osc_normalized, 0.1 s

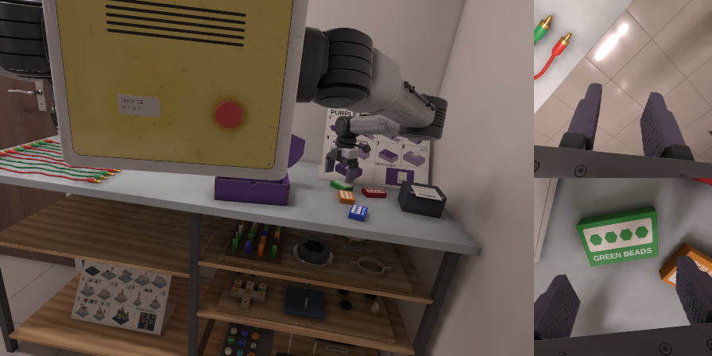R 563 -455 64, 0 1 -100, -87 -49 0, 94. L 372 344 161, 7 -16 -98, -92 -39 0, 40. Base. Camera -493 -80 415, 93 -10 -34, -7 -99 10

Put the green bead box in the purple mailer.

[0.014, -0.027, -0.022, 0.000, 0.000, 0.000, -1.00, 0.000, 0.000, 0.000, 0.000, 0.000, 0.000, 0.15, 0.000, 0.000, 0.000]
